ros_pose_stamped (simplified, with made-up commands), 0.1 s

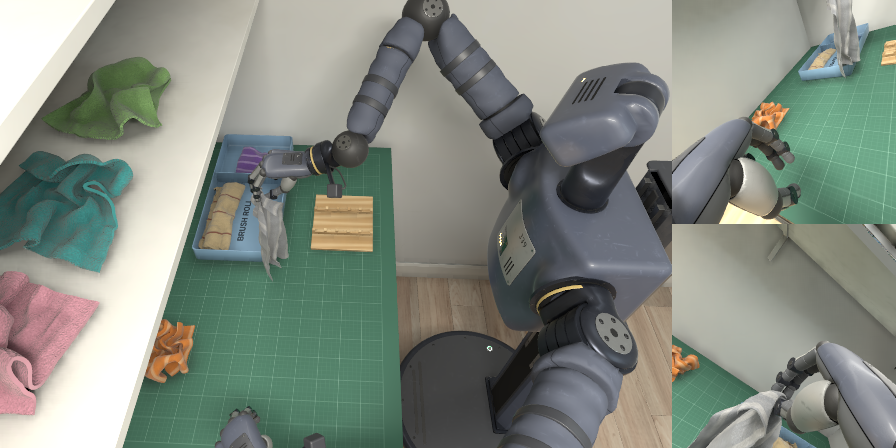R 615 -140 1080, 47 2 -88, 88 3 47, 0, tips 15 41 123, 23 56 125, 7 57 125, -10 43 56, -22 42 51. L 580 298 921, -4 -32 -95, -70 69 -20, 23, tips 15 -27 124, 24 -66 125, 6 -66 125, -10 -40 66, -22 -39 60. Base. Camera 427 546 1840, 3 -63 -78, -100 -5 0
right_pose: {position: {x: 0.6152, y: -0.1396, z: 1.0796}, orientation: {x: 0.674, y: 0.698, z: 0.175, w: 0.168}}
right_gripper: {position: 0.0002}
right_thumb: {thumb_x: 0.0151, thumb_y: 0.0412, thumb_z: 0.1226}
right_index: {index_x: 0.0231, index_y: 0.0558, index_z: 0.1246}
right_middle: {middle_x: 0.0065, middle_y: 0.0570, middle_z: 0.1250}
right_ring: {ring_x: -0.0100, ring_y: 0.0433, ring_z: 0.0557}
right_little: {little_x: -0.0219, little_y: 0.0415, little_z: 0.0508}
left_pose: {position: {x: 0.5798, y: 0.2985, z: 0.9215}, orientation: {x: 0.369, y: -0.915, z: 0.144, w: 0.080}}
left_gripper: {position: 0.0234}
left_thumb: {thumb_x: 0.0147, thumb_y: -0.0275, thumb_z: 0.1243}
left_index: {index_x: 0.0237, index_y: -0.0658, index_z: 0.1252}
left_middle: {middle_x: 0.0061, middle_y: -0.0659, middle_z: 0.1252}
left_ring: {ring_x: -0.0100, ring_y: -0.0401, ring_z: 0.0657}
left_little: {little_x: -0.0216, little_y: -0.0388, little_z: 0.0595}
base: {forward: 0.0000, left: 0.0000, turn_left: 0.000}

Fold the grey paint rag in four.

right_pose: {position: {x: 0.6152, y: -0.1395, z: 1.0796}, orientation: {x: 0.674, y: 0.698, z: 0.175, w: 0.168}}
right_gripper: {position: 0.0000}
right_thumb: {thumb_x: 0.0163, thumb_y: 0.0484, thumb_z: 0.1202}
right_index: {index_x: 0.0223, index_y: 0.0513, index_z: 0.1229}
right_middle: {middle_x: 0.0061, middle_y: 0.0520, middle_z: 0.1228}
right_ring: {ring_x: -0.0102, ring_y: 0.0436, ring_z: 0.0555}
right_little: {little_x: -0.0215, little_y: 0.0415, little_z: 0.0508}
left_pose: {position: {x: 0.5798, y: 0.2986, z: 0.9215}, orientation: {x: 0.369, y: -0.915, z: 0.144, w: 0.080}}
left_gripper: {position: 0.0231}
left_thumb: {thumb_x: 0.0148, thumb_y: -0.0274, thumb_z: 0.1243}
left_index: {index_x: 0.0237, index_y: -0.0659, index_z: 0.1251}
left_ring: {ring_x: -0.0100, ring_y: -0.0400, ring_z: 0.0657}
left_little: {little_x: -0.0212, little_y: -0.0389, little_z: 0.0591}
base: {forward: -0.0001, left: 0.0000, turn_left: 0.000}
